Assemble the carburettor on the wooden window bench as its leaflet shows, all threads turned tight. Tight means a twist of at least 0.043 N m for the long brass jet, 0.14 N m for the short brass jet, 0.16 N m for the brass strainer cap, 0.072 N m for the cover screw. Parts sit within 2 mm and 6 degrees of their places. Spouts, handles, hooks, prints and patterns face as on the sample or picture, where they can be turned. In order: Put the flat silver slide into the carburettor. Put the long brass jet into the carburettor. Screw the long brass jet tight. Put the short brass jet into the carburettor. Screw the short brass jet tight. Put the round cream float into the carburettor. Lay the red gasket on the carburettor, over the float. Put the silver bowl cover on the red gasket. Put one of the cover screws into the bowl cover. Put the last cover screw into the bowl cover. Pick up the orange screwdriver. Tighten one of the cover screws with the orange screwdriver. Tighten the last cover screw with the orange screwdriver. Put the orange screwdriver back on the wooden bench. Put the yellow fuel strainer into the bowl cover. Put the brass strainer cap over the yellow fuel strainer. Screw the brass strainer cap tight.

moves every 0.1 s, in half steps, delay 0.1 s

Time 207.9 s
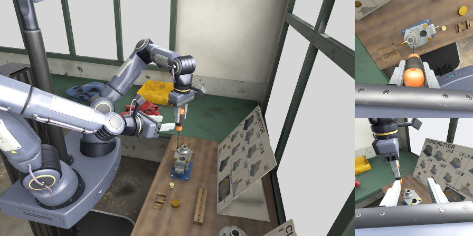C531 R497614435569530566569500427054e396556367 L509632469500600500437500423033e468579535

L497486500500494500500
L499486501500452500500
L499492501500406497500
L497498503499386499500
L497498503500382500500
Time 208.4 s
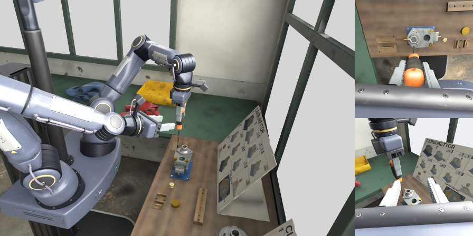C531 R497614435569530566569500427054e396556367 L509630470500600500478500403033e465576534

L497498503500380500500
L496498501500378500500
L496498501499380499500
L496498501499380499500
L494498500500382500500
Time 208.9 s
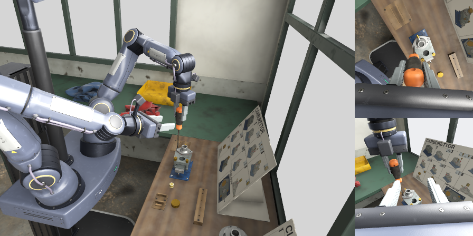C531 R497614435569530566569500427054e396556367 L509630470500600500578500437033e457568529

L494498500500380500500
L494498500500380500500
L494498500500380500500
L496498499500380500500
L497498497500380500500
